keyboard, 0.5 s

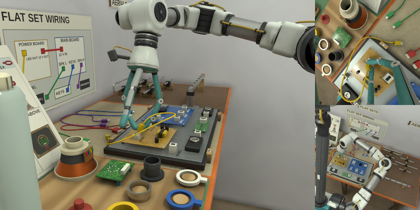R -52 239 597, -11 96 -27, 14 28 95, 95, tips 0 -134 180, 3 3 196, -11 21 200. Base. Camera 1042, 0 29 96, 100 -1 0

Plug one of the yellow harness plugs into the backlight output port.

> z2 index 23 6 7 middle 1 -3 0
